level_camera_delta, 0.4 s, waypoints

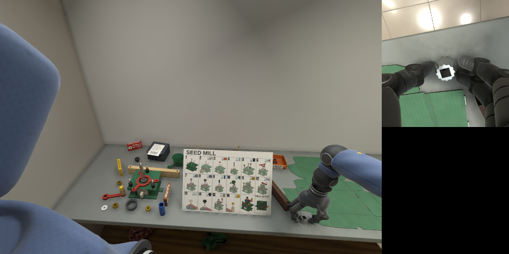R 511 776 487, 1 100 -1, -95 1 31, 39, tips 0 -32 176, 15 30 178, -15 29 178. Base. Camera 798, 0 51 86, 100 1 0

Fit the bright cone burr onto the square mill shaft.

R500501500500500500489t500505500i500494500m500494500 B500500500
